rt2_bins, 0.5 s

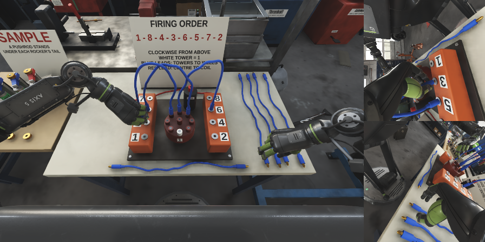R 278 -321 911, 1 -1 -100, 0 100 -1, 40, tips 15 19 124, 24 74 125, 6 74 125, -10 40 66, -21 39 59. L 397 136 984, 41 -45 -79, 82 57 9, 2, tips 22 -37 125, 23 -60 127, 6 -47 125, -10 -44 55, -22 -42 50. Base. Head 0 57. Camera 90 -1 1429, 54 0 -84, 0 -100 0

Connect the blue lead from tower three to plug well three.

0 128 128 128 128 128 128 148 128 128 128 128 128 128 128 128 128 128 128 128 128 128 128 128 127 132 128 128 128 255 128 128 128 128 128 128 128 128 128 128 128 128 128 128 128 128 128 128 128 128
